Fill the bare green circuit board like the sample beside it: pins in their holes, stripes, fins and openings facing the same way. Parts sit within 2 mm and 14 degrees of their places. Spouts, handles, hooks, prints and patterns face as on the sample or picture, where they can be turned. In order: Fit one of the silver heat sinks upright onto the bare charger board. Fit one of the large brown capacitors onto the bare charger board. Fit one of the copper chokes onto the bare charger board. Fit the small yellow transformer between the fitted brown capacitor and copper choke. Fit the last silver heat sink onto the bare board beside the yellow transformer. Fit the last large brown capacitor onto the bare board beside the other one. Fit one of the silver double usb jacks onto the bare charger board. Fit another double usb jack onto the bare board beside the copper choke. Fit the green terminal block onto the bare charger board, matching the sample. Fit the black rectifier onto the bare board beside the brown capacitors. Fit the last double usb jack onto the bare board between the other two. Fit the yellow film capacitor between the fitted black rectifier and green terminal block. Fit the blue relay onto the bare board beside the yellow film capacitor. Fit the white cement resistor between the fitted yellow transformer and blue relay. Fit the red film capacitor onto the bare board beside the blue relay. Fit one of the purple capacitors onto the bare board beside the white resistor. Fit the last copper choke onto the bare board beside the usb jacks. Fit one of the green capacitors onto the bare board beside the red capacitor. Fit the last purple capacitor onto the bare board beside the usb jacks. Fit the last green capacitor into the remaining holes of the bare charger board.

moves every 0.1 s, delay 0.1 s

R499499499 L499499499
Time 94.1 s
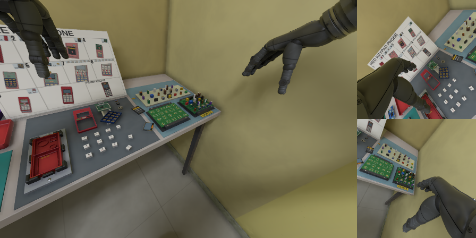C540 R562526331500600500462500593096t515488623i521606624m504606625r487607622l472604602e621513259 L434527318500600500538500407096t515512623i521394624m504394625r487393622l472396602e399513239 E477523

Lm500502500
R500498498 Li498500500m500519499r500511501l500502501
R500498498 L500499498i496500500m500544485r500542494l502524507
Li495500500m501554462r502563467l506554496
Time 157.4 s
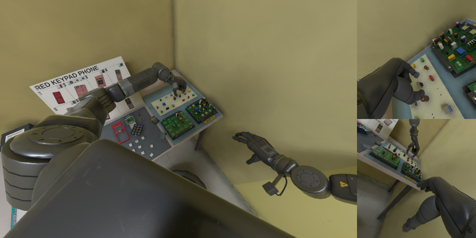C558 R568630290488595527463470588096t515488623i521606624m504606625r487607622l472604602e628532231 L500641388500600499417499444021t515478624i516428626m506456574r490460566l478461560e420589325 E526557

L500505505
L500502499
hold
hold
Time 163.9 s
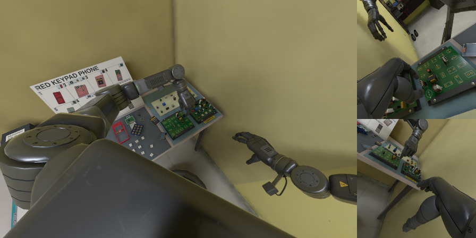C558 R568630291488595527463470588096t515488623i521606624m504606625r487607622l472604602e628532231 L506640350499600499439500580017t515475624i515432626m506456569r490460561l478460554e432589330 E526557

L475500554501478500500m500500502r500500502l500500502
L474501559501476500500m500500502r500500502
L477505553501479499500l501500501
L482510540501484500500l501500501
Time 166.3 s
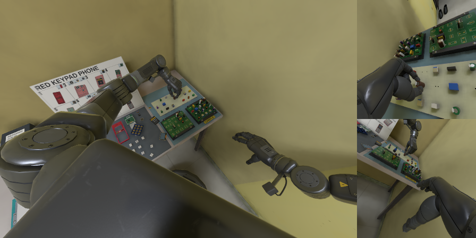C558 R568630290488595527463470588096t515488623i521606624m504606625r487607622l472604602e628532231 L492643384500600500410500543005t515468624i516442625m506456568r490460561l479460555e435585332 E526557

L503486490500485500500t502489497m500500497r500499497l500500498e470500492
L505494484500476500500
L506497478500470500500m500500497r500499498l500499498
L508498475500465500500
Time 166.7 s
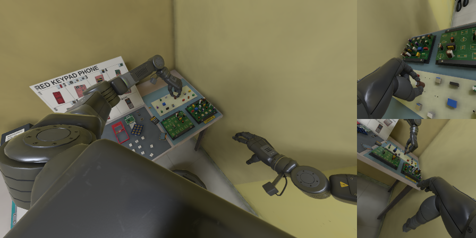C558 R568629290488595527463470588096t515488623i521606624m504606625r487607622l472604602e628532231 L494640378499600500401499511005t515469624i516442625m507456565r490459558l479460552e420586327 E526557

L509499474500463500500m500499498r500499499l500499499
L510499473500464499500e477509480
L510498473500464499500e487522477
L509499474500463500500r499499499e496524480
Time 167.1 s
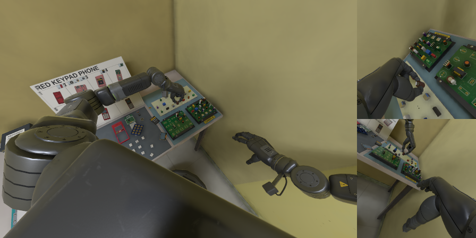C558 R568630291488595527463470588096t515488623i521606624m504606625r487607622l472604602e628532231 L497640368499600500407499464005t515469624i516442625m507455563r490458557l478459551e410588320 E526557

L509499475500462500500e503523485
L509499477500463500500
L508503480500468500500
L506505484501475500500
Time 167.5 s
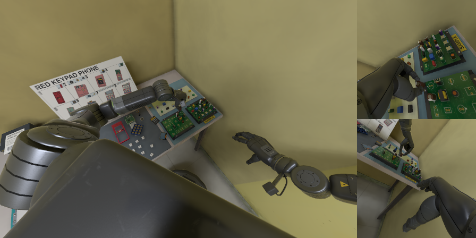C558 R568629291488595527463470588096t515488623i521606624m504606625r487607622l472604602e628532231 L501640357500600500443500418005t515469624i516442625m507455563r490458556l478459551e413601312 E526557

L504506490500485500500
L502505496500493500500
L500502499
L499501499500499501500
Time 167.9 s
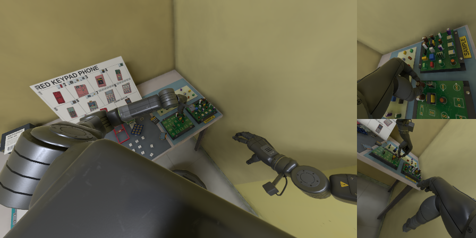C558 R568629291488595527463470588096t515488623i521606624m504606625r487607622l472604602e628532231 L502642354500600500456500410005t515469624i516442625m507455563r490458556l478459551e416605310 E526557

hold
L500499500
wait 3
L500500500
hold
hold
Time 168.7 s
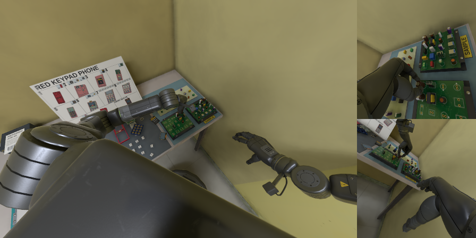C558 R568629291488595527463470588096t515488623i521606624m504606625r487607622l472604602e628532231 L502642354500600500456500410005t515469624i516442625m507455563r490458556l478459551e416605310 E526557

L500499500
hold
L500499500500499500500
L499500501500496500500
L499501501500496500500
L499503500
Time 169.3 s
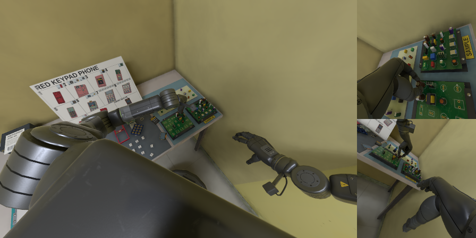C558 R568629291488595527463470588096t515488623i521606624m504606625r487607622l472604602e628532231 L502642355500600500460500409005t515469624i516442625m507455563r490458556l478459551e417605310 E526557

L499504500
L500505500
L500504500
hold
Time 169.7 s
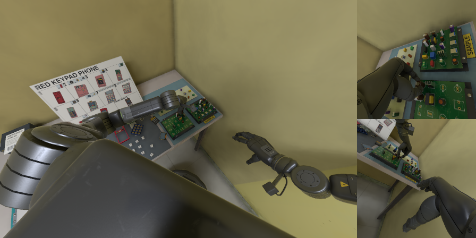C558 R568629291488595527463470588096t515488623i521606624m504606625r487607622l472604602e628532231 L502644355500600500460500408005t515469624i516442625m507455563r490458556l478459551e417606309 E526557

hold
L499499500t501494499i501505499
Lt500501500i500501500
L500499500i500499500
Lt500502500i500499500
L500498499t500502500i500498500
L500496499t500502500i499497500
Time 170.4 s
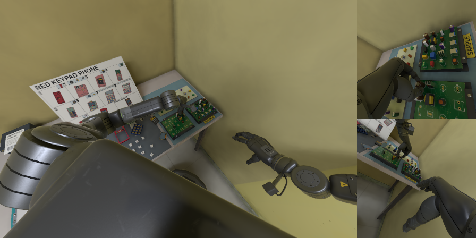C558 R568629291488595527463470588096t515488623i521606624m504606625r487607622l472604602e628532231 L502644355499600500460500408009t515471624i516440626m507455563r490458556l478459551e417606309 E526557

L499494500t500503500i499494500m500500502r500500503l500501502
L499492501t500501500m500501507r500501504l501502505
L498490504500501500500m500500505r501503504l500501504
L495489510500504500500m500500502r500501505
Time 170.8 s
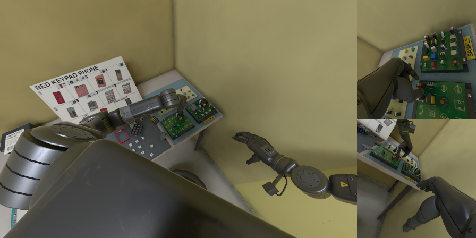C558 R568629291488595527463470588096t515488623i521606624m504606625r487607622l472604602e628532231 L502642355500600500460500408013t515473624i515434626m507456568r490459560l478460555e417606310 E526557

L488492526500511500500m500500502r500501505l500500502
L482497542500518500500r500499503
L476502555499523500500r500500502
L473504562500525499500m500500502l500500502
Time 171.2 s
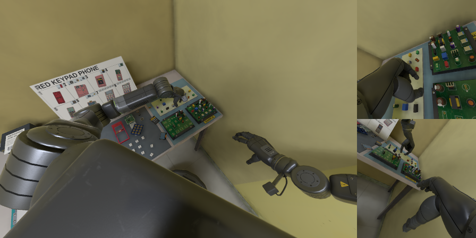C558 R568629291488595528463470588096t515488623i521606624m504606625r487607622l472604602e628532231 L497640368499600500442499418013t515473624i515433626m507456570r490460565l478460557e413599314 E526557

L474509559501524498500r500500501
L479513548501520499500m500500502r500500501l501500501
L487511530501513499500m499500502l501500501
L493506514501506500500
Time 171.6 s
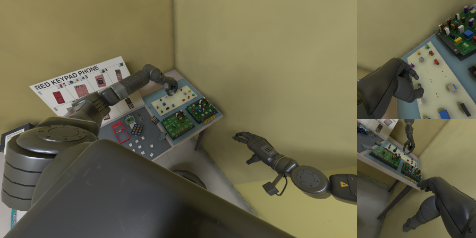C558 R568629290488595527463470588096t515488623i521606624m504606625r487607622l472604602e628532231 L487644392500600499419500441013t515473624i515433626m507456572r490460566l478460559e414591320 E526557

L497502504501502500500m500500502l500501501
hold
L500499499500500500500
hold
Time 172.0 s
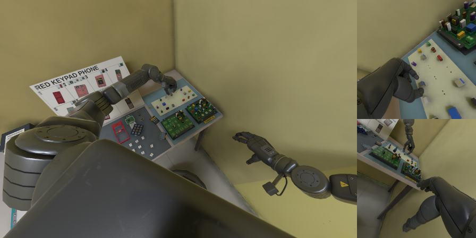C558 R568629290488595527463470588096t515488623i521606624m504606625r487607622l472604602e628532231 L486646394500600500417500444013t515473624i515433626m506457574r490460566l478461560e417591322 E526557

L500500499t500497500i500504500
L500504499t500495500i500506500
L500507499500499500500t500495500i500507500
L500506499t500496500i501507500
L500504499t500496500i501507500
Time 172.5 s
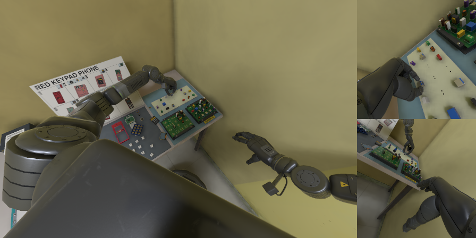C558 R568629290488595527463470588096t515488623i521606624m504606625r487607622l472604602e628532231 L486648394500600500417500444006t515469624i515439626m506456574r490460566l478461560e417592321 E526557

Lt500499500i500503499
Lt501486495i502515494m500500498r500500498l501499498
Lt503472488i505528486m500500497r500500497l501500497
Lt505463481i508536479m500500497r500500497l501500497
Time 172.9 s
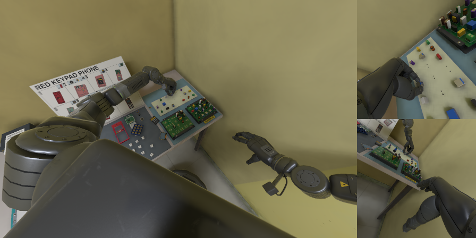C558 R568629291488595527463470588096t515488623i521606624m504606625r487607622l472604602e628532231 L486649394500600500418500443002t515467624i516443626m506456573r490460565l479461559e417593321 E526557

Lm500500497r500500497l501500497
L500499499t505464482i507536478m500500497r500500497
L500495500m500500497r500500497l500500498
L499488500m500500497r500500497l500500498
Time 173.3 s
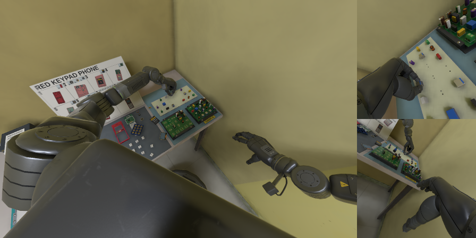C558 R568629290488595527463470588096t515488623i521606624m504606625r487607622l472604602e628532231 L486649394500600500418500443000t515465624i516443626m507456570r490460562l479461556e417593321 E526557

L500476498
L501468494m500500497r500499497l500499498
L503472481
L505482467t507464482m500500497l500499498
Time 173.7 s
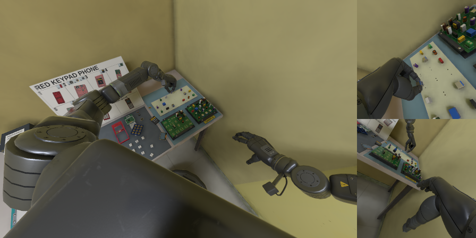C558 R568629290488595527463470588096t515488623i521606624m504606625r487607622l472604602e628532231 L486638392500600500418500443000t514465624i516443626m507456566r490460558l479460553e413589321 E526557

L507491450r499499499l500499499
L509496438
L511499433m500499499r500499499l500499499
L512499431
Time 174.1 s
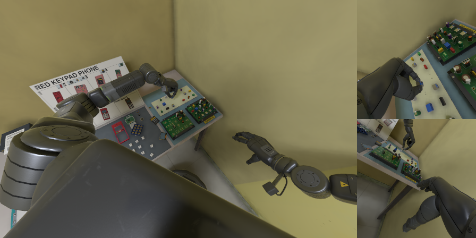C558 R568629290488595527463470588096t515488623i521606624m504606625r487607622l472604602e628532231 L489635373500600500418500443000t514465624i517444626m507456564r490459557l478459551e404588316 E526557

L512500430
L511501432499501500500r499498499
L510505435
L509510442
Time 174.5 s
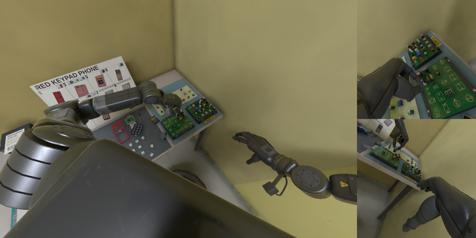C558 R568629291488595527463470588096t515488623i521606624m504606625r487607622l472604602e628532231 L494636343500600500417500444001t514465624i517444626m507455563r490458556l478458551e398590308 E526557

L507515459
L505518475
L502515489e501505495
L501510497
